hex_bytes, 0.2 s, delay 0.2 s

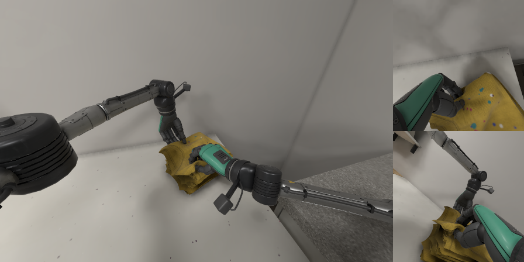R -1 345 343, -44 79 44, -49 -62 62, 3, tips 16 43 122, 21 61 125, 3 60 125, -13 55 122, -28 57 109. L -52 350 479, 50 79 -34, 50 -59 -63, 3, tips 17 -39 123, 22 -58 126, 4 -57 125, -13 -52 122, -28 -53 109. Base. Head -2 22. Camera 1272, 0 53 85, 100 -1 0

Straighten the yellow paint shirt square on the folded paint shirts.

7FF8067FD800800800FFF8008008008008008008008008008008008008008008008037DC7EF97180B843E607F289282880B7A681A7FF7CD80D8037CB8018007DE800800800800800800
